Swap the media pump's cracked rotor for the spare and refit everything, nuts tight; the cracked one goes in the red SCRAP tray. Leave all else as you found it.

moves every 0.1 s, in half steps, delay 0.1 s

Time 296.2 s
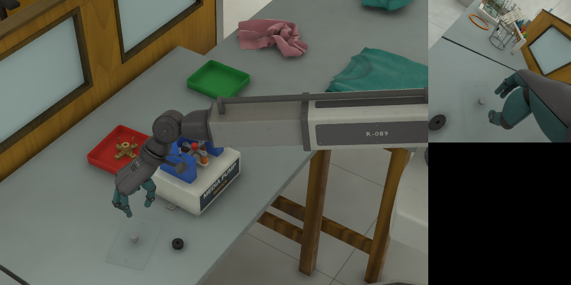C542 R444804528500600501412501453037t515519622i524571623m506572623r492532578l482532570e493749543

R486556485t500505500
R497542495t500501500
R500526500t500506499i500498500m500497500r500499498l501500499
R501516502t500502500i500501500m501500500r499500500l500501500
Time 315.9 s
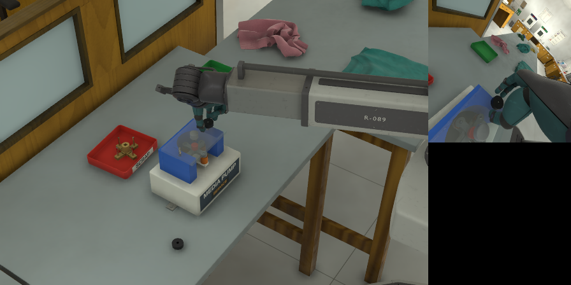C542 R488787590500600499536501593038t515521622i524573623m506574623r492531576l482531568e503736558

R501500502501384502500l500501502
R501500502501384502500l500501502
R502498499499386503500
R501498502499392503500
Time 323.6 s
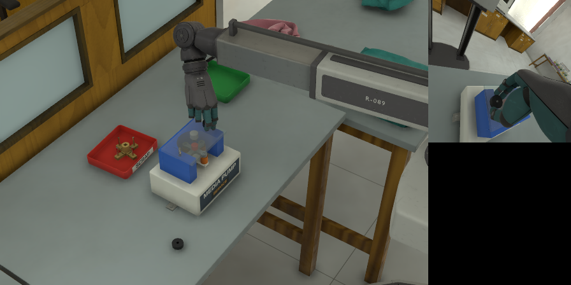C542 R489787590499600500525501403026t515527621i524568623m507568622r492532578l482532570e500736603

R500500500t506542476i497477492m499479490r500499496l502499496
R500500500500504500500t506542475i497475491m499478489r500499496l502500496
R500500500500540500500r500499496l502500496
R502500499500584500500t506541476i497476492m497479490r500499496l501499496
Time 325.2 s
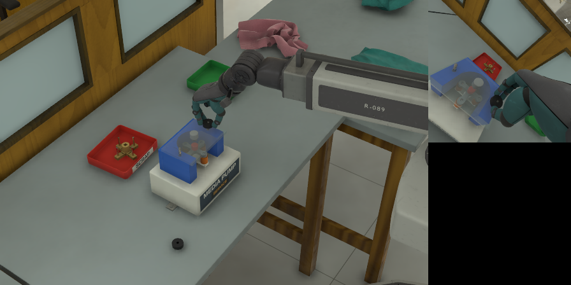C542 R489787590501600499419501559022t514529621i524566622m506566622r492528564l483531556e536735567

R497500502503614501500t506537481m500483492
R498500504502616499500t506535482
R496500505502616499500t505534483i497484495m500484493
R496500505502614499500t505532485i497485496m499485494
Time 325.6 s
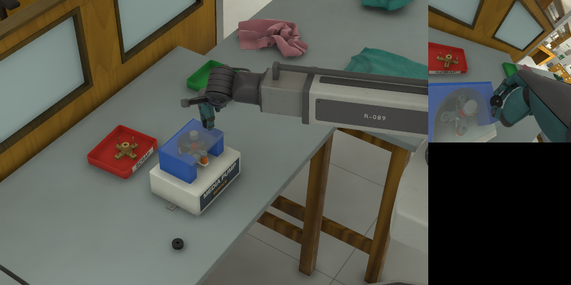C542 R489787590499600499492501600021t514530621i525565622m507565622r492528564l483531556e519735556

R498500504501616497500t506530486i497486496m499486494
R499500505501616497500t506528488i497487497m499487495
R499500505501596497500t503515495i498493498m499493497r500500499
R499500505499564498500t499500500i500499500m500499500r500500501
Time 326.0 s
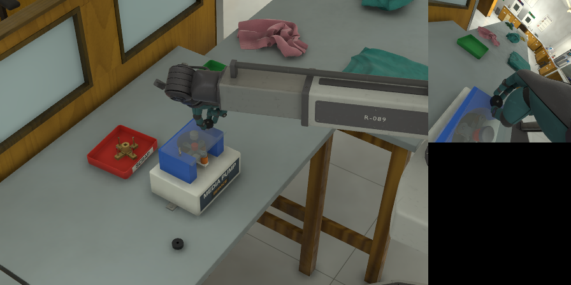C542 R489787590499600500571501570021t514530621i525566622m506566622r492528564l483531556e496736561

R500500504499534498500t499500500i501500500m501501500r499500500
R499500503499512498500t500499500i501500500r500500499
Ri500501500m500501500r500500499
Rt501499500
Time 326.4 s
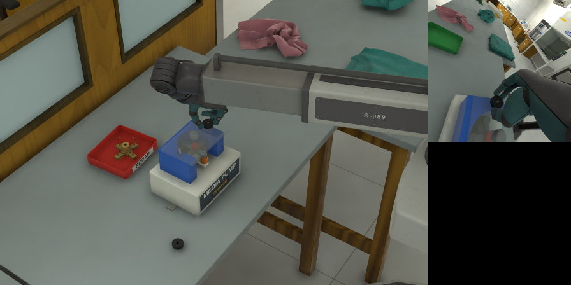C542 R488787590500600500589500545025t513527622i525567623m506568623r492528564l483531556e489736567

Rt501495500i500505500m500504500r500500501
Rt502492500i499508500m500507500r499501505l500500502
R502500503500486500500t502494500m500507500r499501506l499501507
R501500502500442500500t501498500i499503500m500503500r499503507l500500507
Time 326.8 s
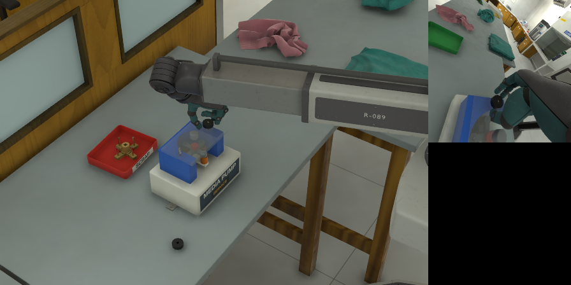C542 R488787590500600500589500546037t514522622i525573623m506573623r492529567l483531558e489736567

R501500502500404500500m500499500r500502507l500501509
R501500502500388500500i500498500r500501507l500500505
R501500502500384500500l500501504
R500498500501384502500r500500502l500501502
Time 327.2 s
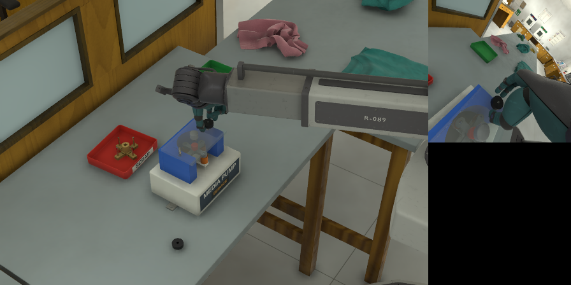C542 R488787590500600500546500589038t515521622i524574623m506574623r492531575l482532566e503736558

R501498502499384503500l500501504
R501500502499386503500r500501501
R500500500499386503500l500500502
R501498502499390503500l500500501
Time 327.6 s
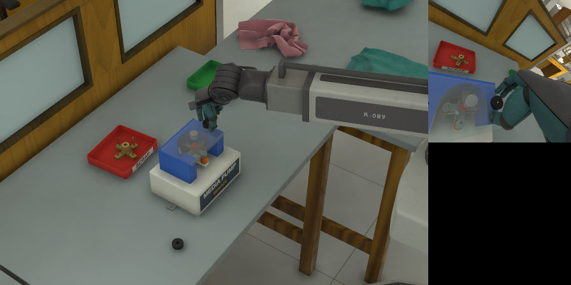C542 R488787590501600499451501587037t515521622i524573623m506573623r492531578l482532570e526735559

R502498503499396503500
R502500503499396503500
R499500503499396503500
R499498503499394503500
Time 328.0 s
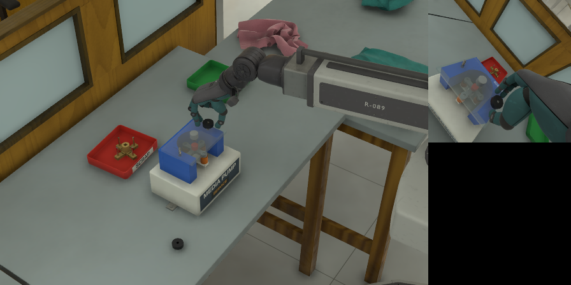C542 R489787590501600501403501526037t515521622i524573623m506573623r492532579l482532570e537735572

R499498503497388502500
R498500504497386502500
R498500504498384501500
R499500503497384499500
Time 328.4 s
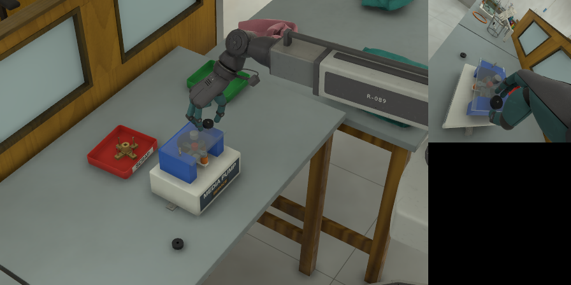C542 R489787590500600502417501444037t515521622i524573623m506573623r492532579l482532570e532736592

R499500503497384499500
R499500503497384499500
R499498503498388497500
R498498501498414497500t500504500i500497500m500496500
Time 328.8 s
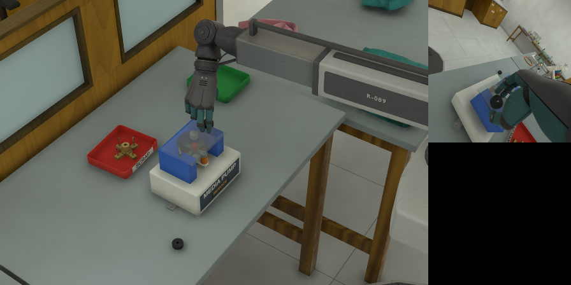C542 R489787590499600501490501401037t515521622i524573623m506573623r492532579l482532570e512736604

R498498501499448498500t500508500i500493500
R501498502499474498500t500504500i500496500m500496500
R501500502499490498500t500504500i500496500m500496500
Rt500504500i500496500m500496500
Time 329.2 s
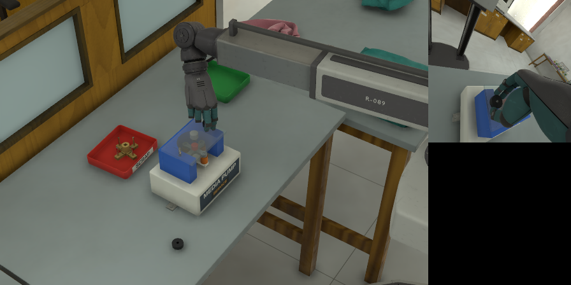C542 R489787590499600500525501403027t515526622i524568623m506569623r492532579l482532570e500736603

Rt500501500m500496500
R499500503500504500500t501513496i499495499m500495498r500499498l500500499
R499500503500540500500t503528488i498487496m500488494r500499496l501499496
R501500502500586500500t505537482i497482494m499483492
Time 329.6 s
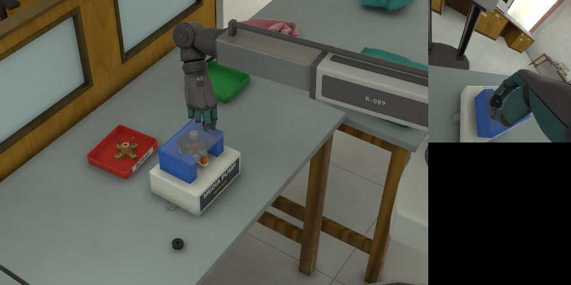C542 R488787590500600501520501402023t515528622i524566623m506566622r492531578l482532570e500736603

R500500500500608500500t505536481i497480493m499483492r500499496l502499496
R500498500500614500500t506537480i496480493m499482492r500499496l502500496
R500498500499614503500t506536481i496481494m500483493r500499496l501500496
R499498498501614502500t506534483i496483495m500485493r500499496l501499496
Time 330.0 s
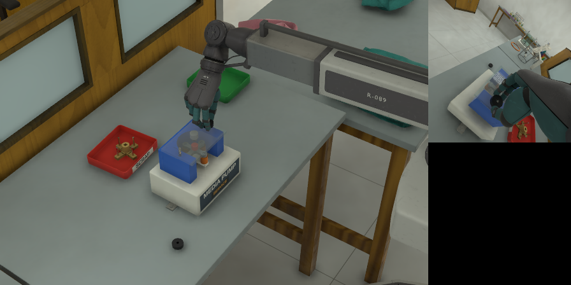C542 R489787590501600500443501418020t514530621i524565622m505564622r492530573l484531564e519736602

R497498499501616502500t506531485i498484495m500487494r500499496l500499496
R498500501501616502500t505526488i498487496m500489495r500499496l500499496
R498500501501610502500t504520492i498491498m501493497r500499496
R497498499503606501500t503516494i498493498m501495498r500499496l500500498
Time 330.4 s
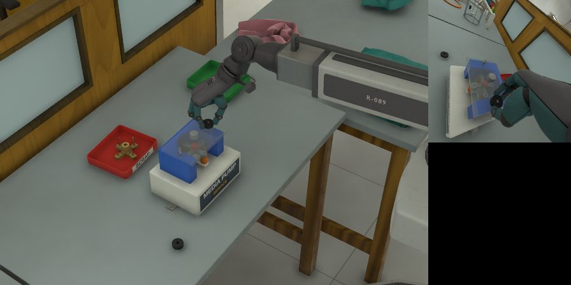C542 R489787590501600499402501481021t514529621i524565622m505564622r492529569l483530560e536736586

R497498499503604501500t503517494i498492498r500500496l500501499
R497500499503604501500t504522492i498489497m500491497
R497500502503606501500t505529488i498485496m499487495r500500497
R497498502503610498500t506533484i498482495m499484493r500500497
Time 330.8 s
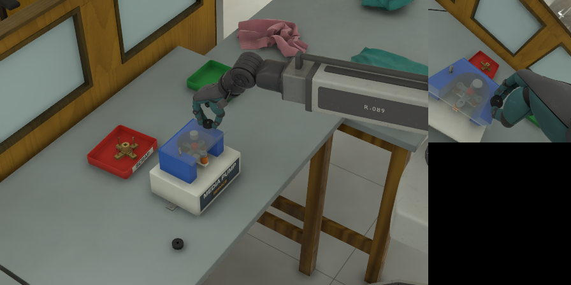C542 R489787590500600498425501566022t514529621i523566622m506566622r492529565l483531557e536736567

R497498502503612498500t507534483l501500500
R498500504503614498500
R498498504502614499500t507532485i497484495m500486494
R496498505502614499500t506529486i497485495m501487494
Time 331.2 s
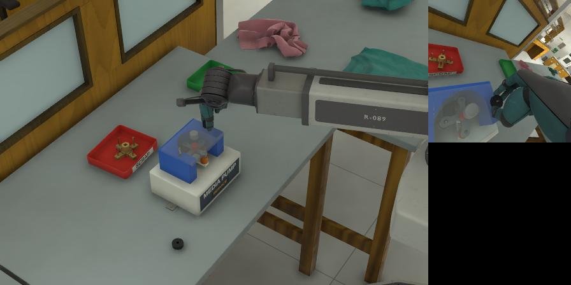C542 R489787590499600499500501600020t514530621i524565623m505565622r492528564l483531556e519736556

R499500505501616497500t505527488i497486496m501488495
R499500505500616496500t505525490i498488497m501490496
R498498504498598497500t503514495i499493498m500494498r500500499
R499498505499566498500t500501500i500499500m499499500r500500499
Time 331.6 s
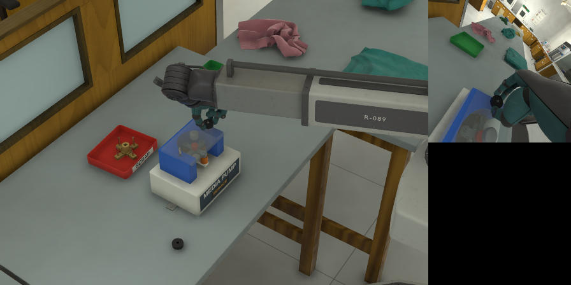C542 R488787590499600500576501565021t513529621i524565623m506566622r492528564l483531556e497736561

R500498504501536497500t501499500i499500500m499500500r499500500
Ri500501500r499500500
R499500503499504498500t502500500i500501500m500500499r500500499
Rt501500500i500501500m500501500r500500499
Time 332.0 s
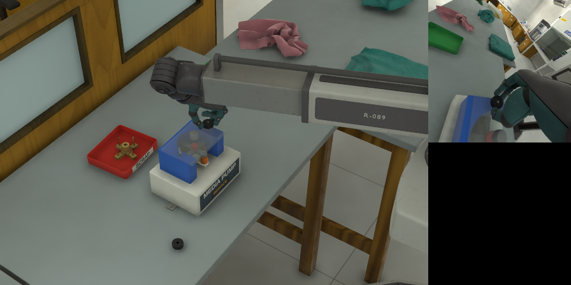C542 R489787590500600501589500545025t513527621i524567623m505567622r492528564l483531556e490736567

Rt501496500i500505500m500504500
Rt502493500i500507500m500508500r500500504l500499505
R501500502500492500500m501506500r499502509l499500509
R501500502498452501500t501497500m501503500l500500506
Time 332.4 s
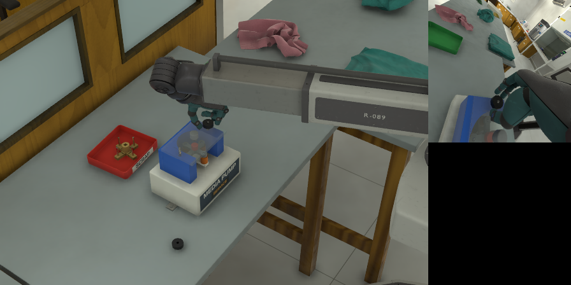C542 R488787590500600501589500546035t514522622i524572623m505573622r492528567l483530559e489736567

R499500503498408501500i499500500r499501504l500502508
R500498500500388500500t500501500r500501503
R500498500502384499500r500501503l500501505
R501500502501384502500r500501503l500500504
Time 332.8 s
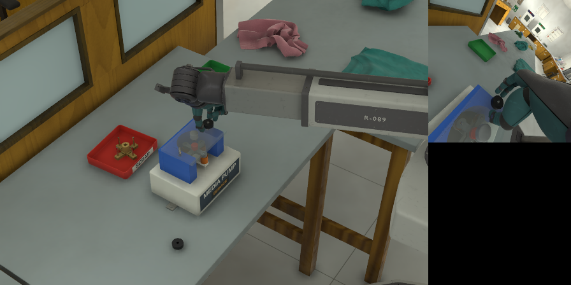C542 R488787590500600499550501586038t515521622i523574623m506574622r491530574l483531566e502736559

R501500502499386503500l500501502
R503500501501386502500r500500501l500501502
R502500499501384502500
R501498502499388503500
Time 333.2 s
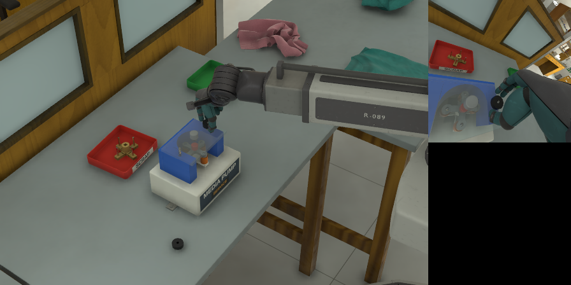C542 R488787590501600500466501594037t515521622i523573623m506574622r491531578l482532569e525736558

R500498504499394503500l500500501
R500498504499396503500
R500498504499396503500
R499498503499394503500
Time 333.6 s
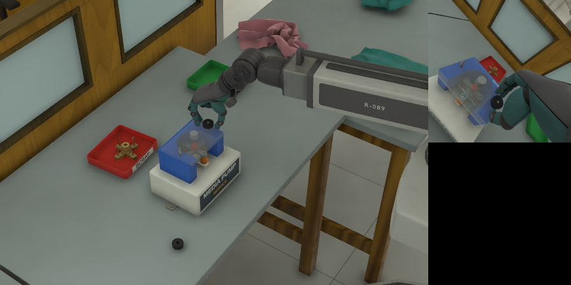C542 R489787590501600500408501538037t515521622i523573623m506574622r492531578l482532570e537736571

R499500503497388502500
R499500503497386502500
R498498504498384501500
R498498501497384499500
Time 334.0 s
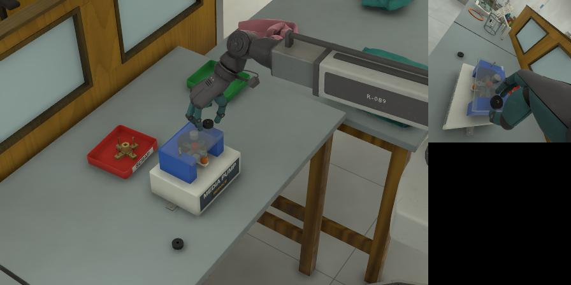C542 R489787590500600501409501458037t515521622i523573623m506574622r492531578l482532570e533736591

R499500503497384499500
R499500503497384499500
R499500503499384498500i501501500m500501500
R499500503498406497500t500503500i501498500m500497500
